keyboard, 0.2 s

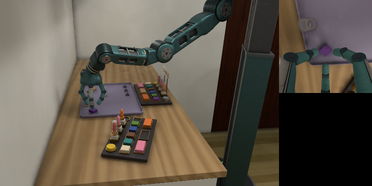R -201 460 1013, 0 100 0, 92 0 -40, 41, tips 0 -29 153, 25 15 153, -24 14 153. Base. Camera 510, 1 37 93, 100 -2 0

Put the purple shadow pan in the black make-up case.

> r1 s1 e1
